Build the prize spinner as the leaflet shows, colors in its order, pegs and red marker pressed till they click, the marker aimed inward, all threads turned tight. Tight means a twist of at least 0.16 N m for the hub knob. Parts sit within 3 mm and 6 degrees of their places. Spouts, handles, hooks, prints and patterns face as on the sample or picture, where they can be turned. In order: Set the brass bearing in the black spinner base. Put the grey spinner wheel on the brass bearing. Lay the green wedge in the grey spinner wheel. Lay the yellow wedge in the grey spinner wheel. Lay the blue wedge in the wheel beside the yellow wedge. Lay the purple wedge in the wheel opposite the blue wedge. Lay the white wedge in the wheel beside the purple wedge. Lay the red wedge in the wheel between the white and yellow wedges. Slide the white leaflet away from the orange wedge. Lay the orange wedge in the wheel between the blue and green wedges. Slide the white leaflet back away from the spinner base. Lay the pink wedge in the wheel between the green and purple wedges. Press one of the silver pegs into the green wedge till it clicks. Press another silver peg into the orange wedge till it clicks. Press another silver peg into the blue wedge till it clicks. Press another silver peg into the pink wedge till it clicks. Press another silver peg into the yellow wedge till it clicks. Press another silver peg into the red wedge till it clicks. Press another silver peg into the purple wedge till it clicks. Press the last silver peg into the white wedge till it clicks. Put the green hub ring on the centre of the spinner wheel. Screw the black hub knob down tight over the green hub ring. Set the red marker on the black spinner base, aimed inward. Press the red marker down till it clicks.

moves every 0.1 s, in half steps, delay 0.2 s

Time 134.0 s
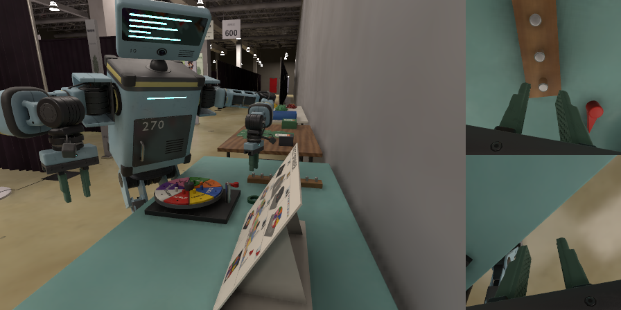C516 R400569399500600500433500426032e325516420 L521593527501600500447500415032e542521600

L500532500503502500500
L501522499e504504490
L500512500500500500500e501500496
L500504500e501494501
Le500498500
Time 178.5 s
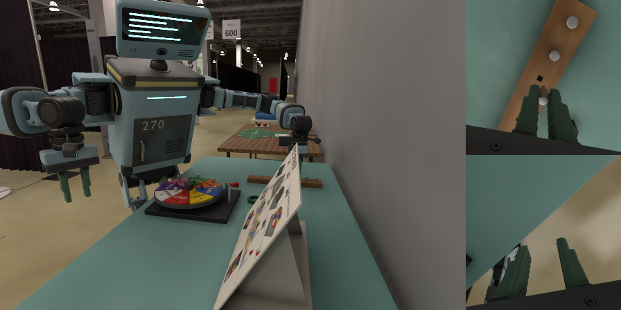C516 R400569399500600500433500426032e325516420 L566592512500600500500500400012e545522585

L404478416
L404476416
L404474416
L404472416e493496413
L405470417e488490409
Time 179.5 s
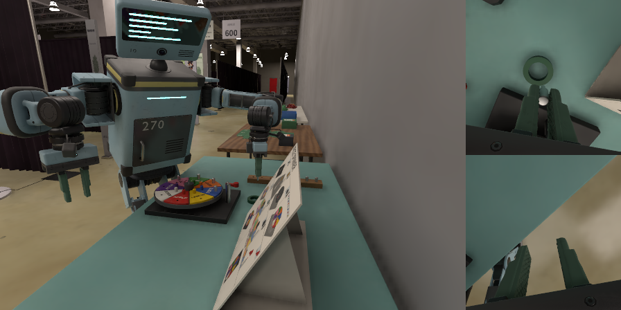C516 R400569399500600500433500426032e325516420 L515578469501600500500500400012e540520541

L382506442500502500500e447508412
L381514449e442512418
L382526458e438518425
L389528465e436520434
L411524473e447518452
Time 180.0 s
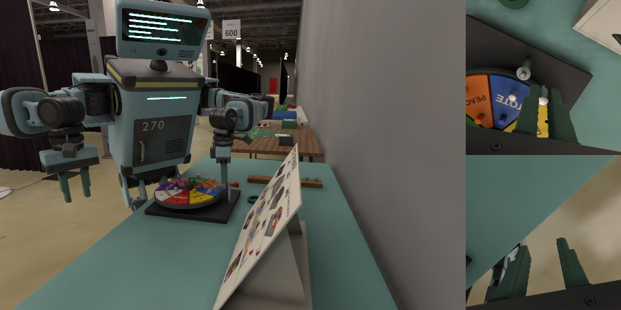C516 R400569399500600500433500426032e325516420 L484580454502600501499501400012e525523518

L441518482e463512469
L471510493
hold
hold
hold
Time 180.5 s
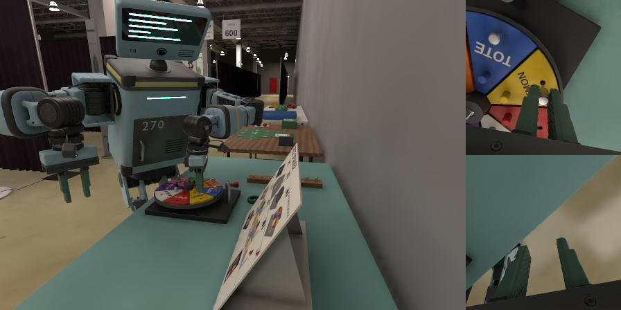C516 R400569399500600500433500426032e325516420 L470584449502600500499500400012e517525510

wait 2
L501504499
L503510500
L500512500
L500512500
L500512500
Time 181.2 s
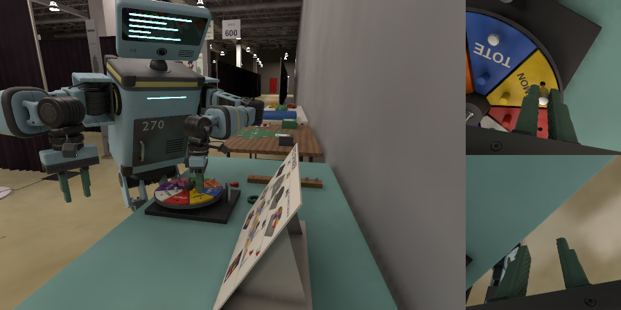C516 R400569399500600500433500426032e325516420 L470586450501600500499500400012e517526510

L501514499
L501510499
hold
hold
L500512500
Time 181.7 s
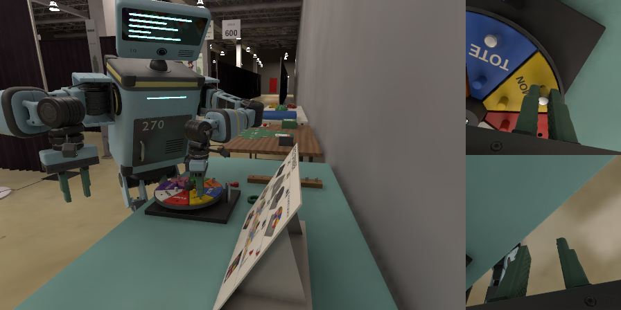C516 R400569399500600500433500426032e325516420 L470588449501600500499500400012e516528510

L500520500
L499524501
L500522503
L500526503
L500528503
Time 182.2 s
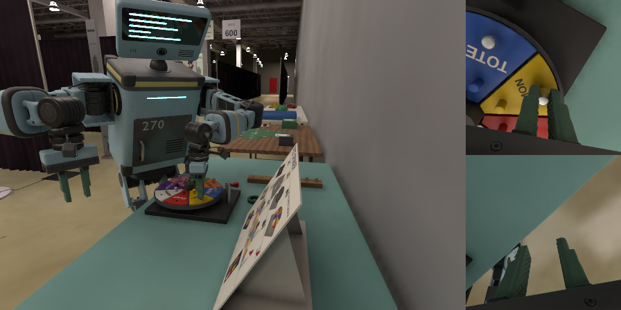C516 R400569399500600500433500426032e325516420 L470590449501600499499499400012e516529510

L500522503
hold
L501512501
L503504500
L503500500
L500496500
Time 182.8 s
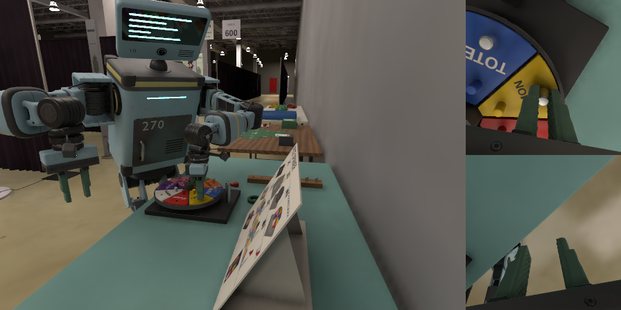C516 R400570399500600500433500426032e325516420 L470591449501600500499500400012e516529510

L500496500
hold
hold
L501500499500500500511
hold
L500500500
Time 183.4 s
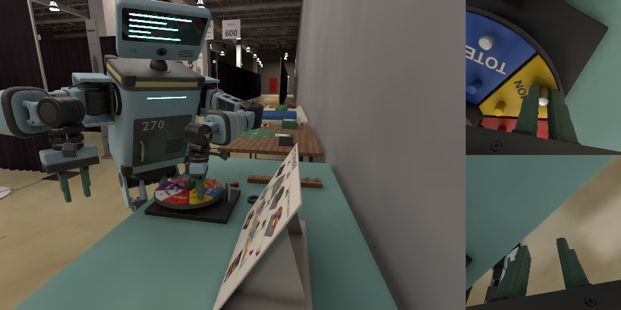C516 R400569399500600500433500426032e325516420 L470591449501600500499500400012e516529510

hold
hold
L500494500
L503482503500500500507
L514458518
L530442538e541464529
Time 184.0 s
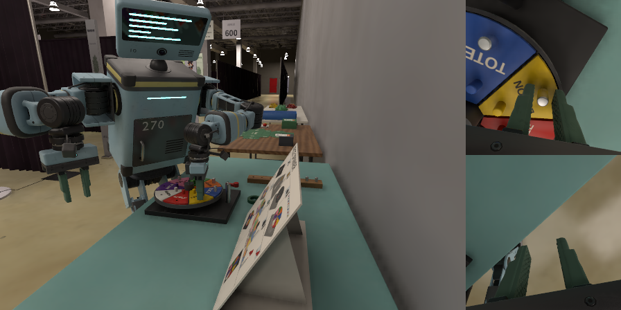C516 R400569399500600500433500426032e325516420 L470589449501600500499500400023e516528511

L550454564
L567476584
L577496591
L582504588
L589512583e558496603
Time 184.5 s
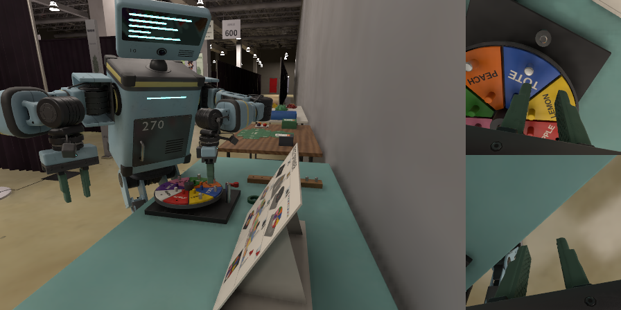C516 R400569399500600500433501426032e325516420 L482579465502600499499499400030e532523527

L593516576e548494605
L597520572e536498603
L600522566
L602524563
L602524560
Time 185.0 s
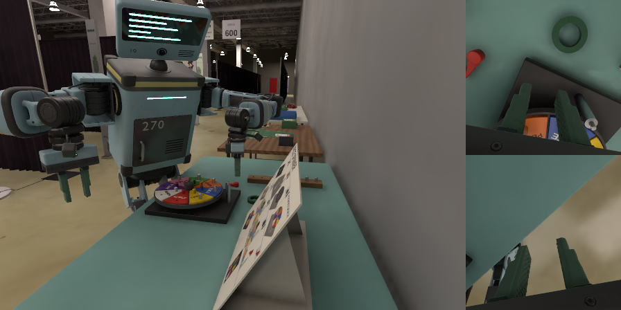C516 R400569399500600500433501426032e325516420 L507583486501600500499500400030e544522556

L604522561
L604520561500502500500
L604518561e498492577
L602516563e496488567
L601512561e494490557
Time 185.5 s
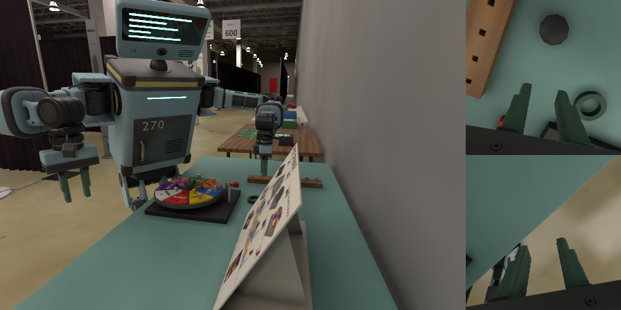C516 R400569399500600500433500426032e325516420 L535589503500600500498500400030e546522580

L595512559e492494547
L575508546
L548506530
L522502514
L507500504
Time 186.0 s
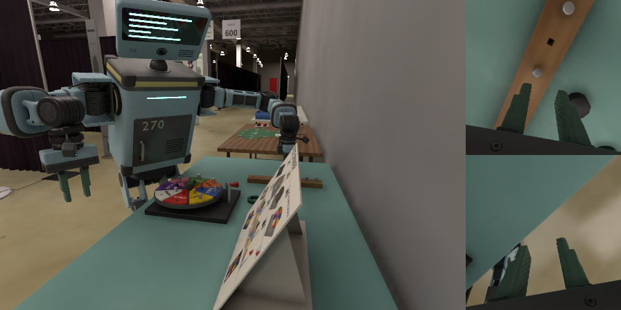C516 R400569399500600500433500426032e325516420 L558592517500600500498500400030e544521592

hold
hold
L499510499
L499522499
L500532500
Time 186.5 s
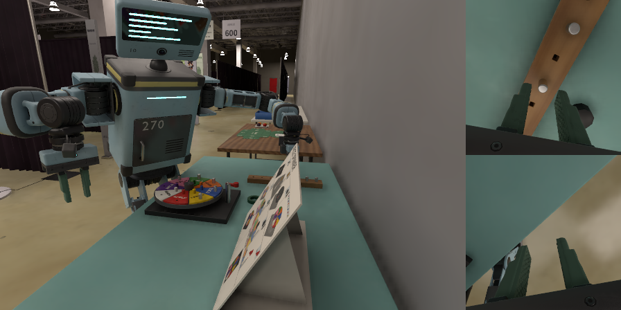C516 R400569399500600500433500426032e325516420 L560593518500600500498500400030e544521592

L500532500
L500522500
L500512500
hold
L500502500
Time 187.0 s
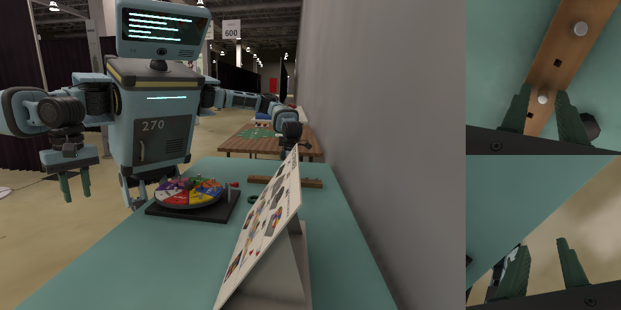C516 R400569399500600500433500426032e325516420 L560599518500600500498500400030e544523591

L500500500500502500470
L500500500
hold
hold
L500498500
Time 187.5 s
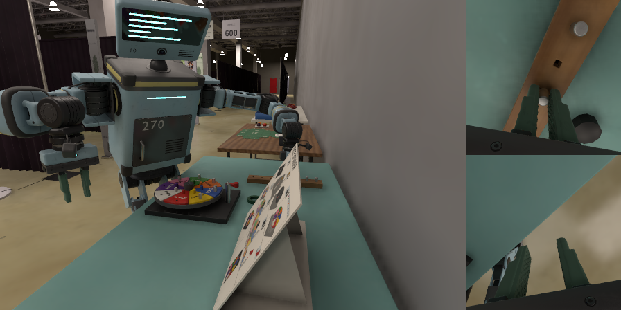C516 R400569399500600500433500426032e325516420 L560600518500600500497500400012e544523591

L500492500
L500482500
L500470500
L500464500
L500474500
hold
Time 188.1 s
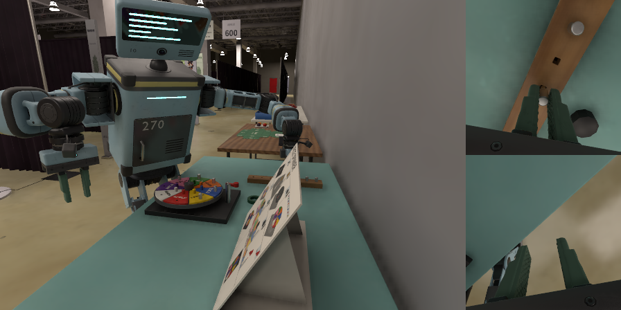C516 R400569399500600500433500426032e325516420 L560595518500600500497500400012e544521592

hold
hold
L484498488
L462494474
L433488455e507498466
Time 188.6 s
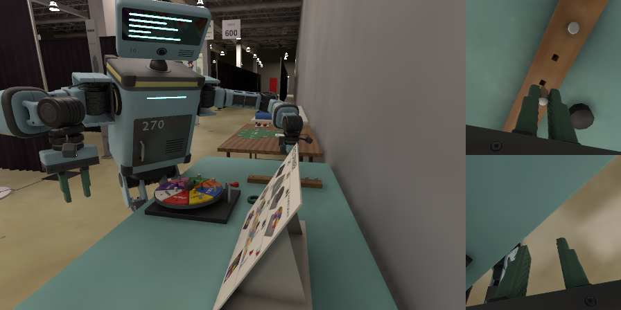C516 R400569399500600500433500426032e325516420 L559592517500600500497500400012e544521591

L409484440e509498451
L397482432e508504437
L395480432e506504427
L393478430e503502419
L395478432e498502412
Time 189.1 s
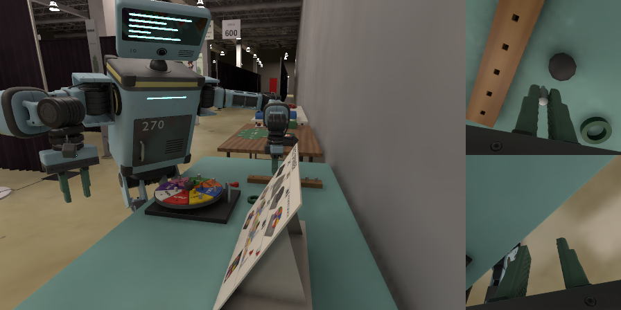C516 R400569399500600500433500426032e325516420 L536588502501600500497500400012e546522577

L397476432e492502407
L395476432e486500402
L396474433e478496396
L397474432
L397480432
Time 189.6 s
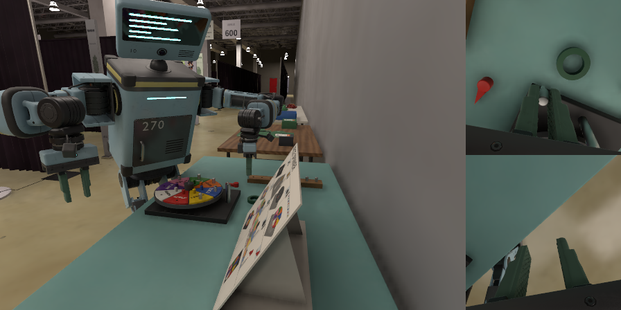C516 R400569399500600500433500426032e325516420 L507582483501600500497500400012e543521551

L395488432
L395494432
L395500432e434500400
L396508433500502500500
L396514433
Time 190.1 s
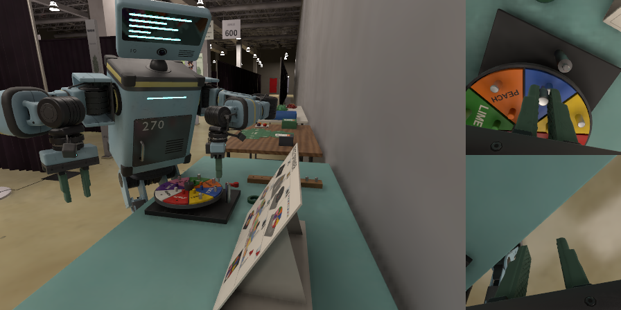C516 R400569399500600500433500426032e325516420 L479579465501600500497500400012e529522523

L398520434
L405522438
L427520450
L453514468
L478508486
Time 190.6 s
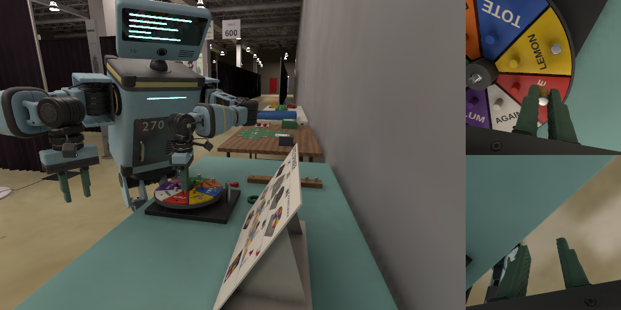C516 R400569399500600500433500426032e325516420 L453584448502600501496501400012e507526503

hold
hold
hold
hold
hold
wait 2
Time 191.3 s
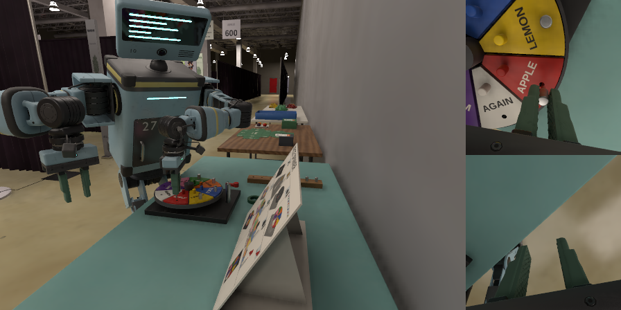C516 R400569399500600500433500426032e325516420 L451585446501600500496500400012e504527501

hold
L499504501
L497508503
L497510503e500498500
L500512500
L500512500
L500514500
L500510500
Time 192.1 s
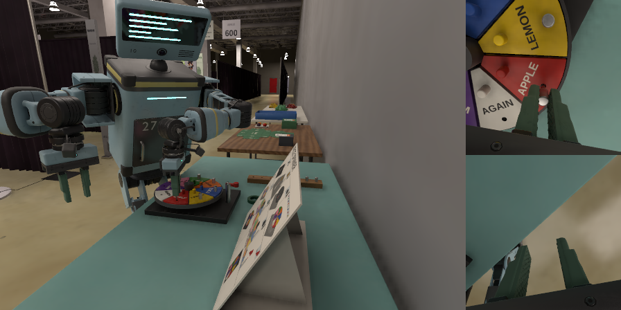C516 R400569399500600500433500426032e325516420 L450587446501600500496500400012e504527501

hold
hold
L500510500
L500518500
L500522503
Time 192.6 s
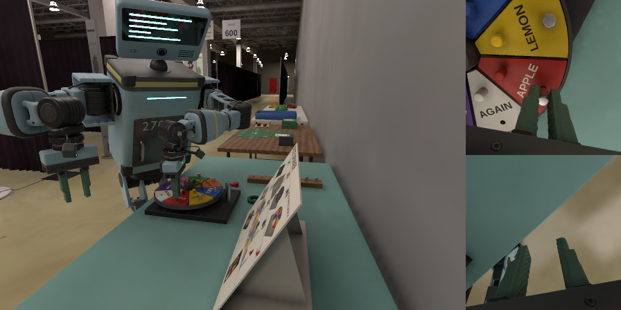C516 R400569399500600500433500426032e325516420 L450589446501600500496500400012e503528501

L500520503
L501524501
L501522501
hold
hold
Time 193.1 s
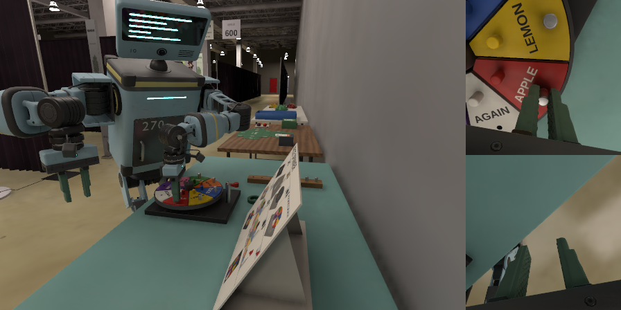C516 R400569399500600500433500426032e325516420 L450591446501600500496500400012e503530502

L503512500
L506504500
L506498500
L503496500
L500496500
L500498500
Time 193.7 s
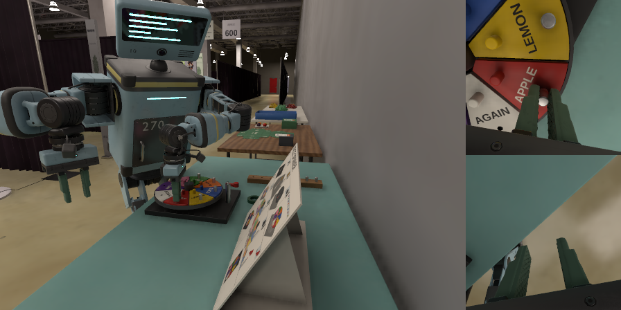C516 R400569399500600500433500426032e325516420 L451591446501600500497500400012e503530502

hold
hold
L500500500500500500511
hold
hold
hold
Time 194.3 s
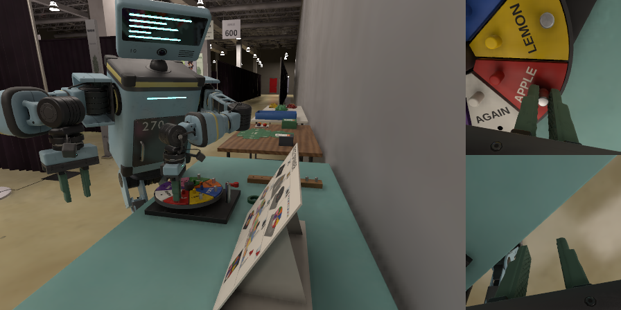C516 R400569399500600500433500426032e325516420 L451591446501600500496500400023e503529502

L500496500
L500488500
L515470508500500500507
L539450519
L567444533
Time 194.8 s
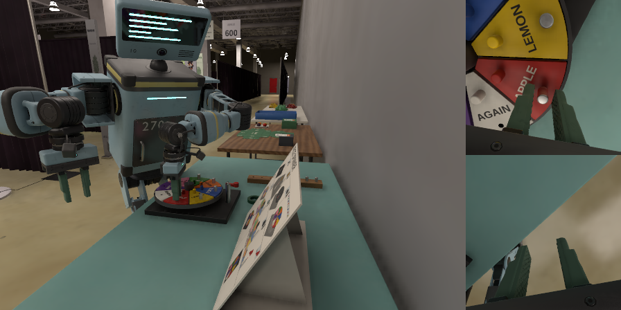C516 R400569399500600500433500426032e325516420 L452587447501600500496500400030e505528502

L590456546e581470554
L605472554e587476571
L611484557e582486579
L611492557e577492585
L611498557e568494589
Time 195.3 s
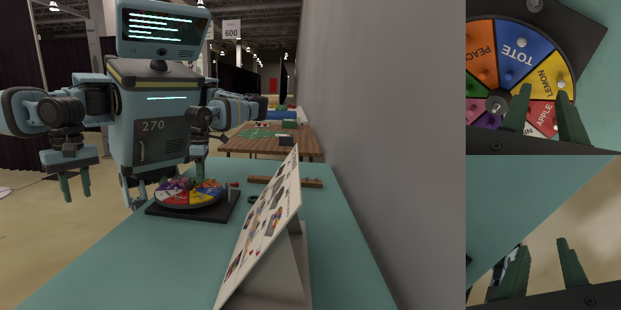C516 R400569399500600500433501426032e325516420 L476577459501600500496500400030e525521518

L611502557e560496592
L611506557e550498594
L609514558e542502594
L608516557e534500593
L608520557e527502589
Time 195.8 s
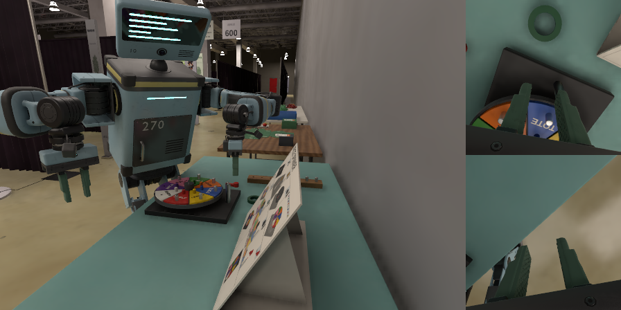C516 R400569399500600500433500426032e325516420 L506578475501600500496500400030e541521544

L608522557500500500500e521502587
L611522557e515500581
L609520555
L609520555
L609522558
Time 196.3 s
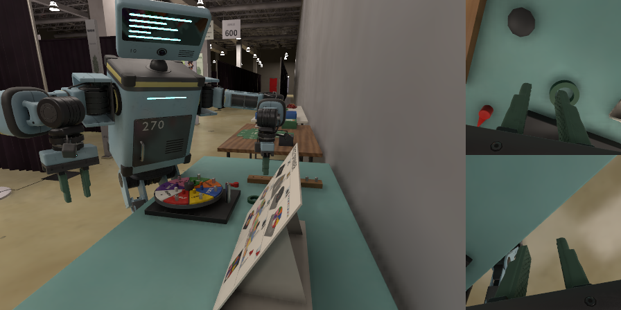C516 R400569399500600500433500426032e325516420 L535583490500600500496500400030e546521567

L609522558
L608520557
L608520557e499496531
L605520554e498496523
L592516548e499500513
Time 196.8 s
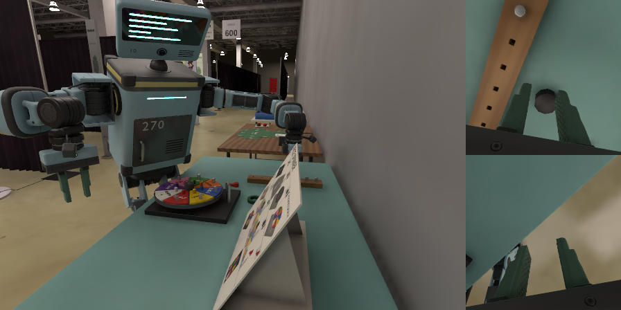C516 R400569399500600500433500426032e325516420 L564589506499600500496500400030e546522580

L566514535
L536508519
L515502508
hold
hold
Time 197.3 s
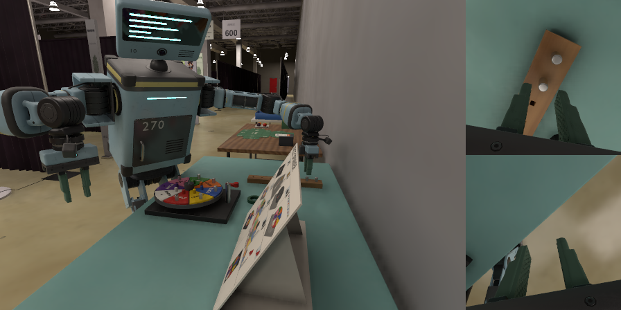C516 R400569399500600500433500426032e325516420 L580592514499600500496500400030e546522582

hold
hold
hold
L500500497
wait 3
L500512500500502500500
L500524500
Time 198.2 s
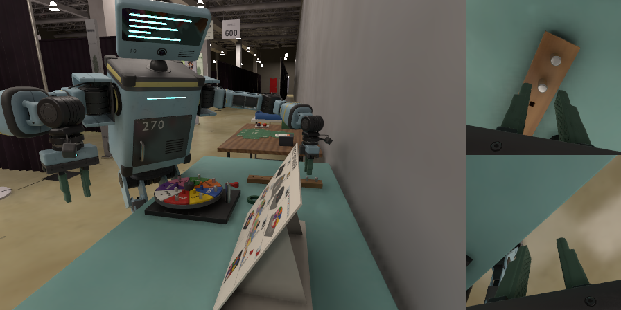C516 R400569399500600500433500426032e325516420 L580592513500600500496500400030e546522581

L500532500
L499532501
L499524501
L500512500
hold
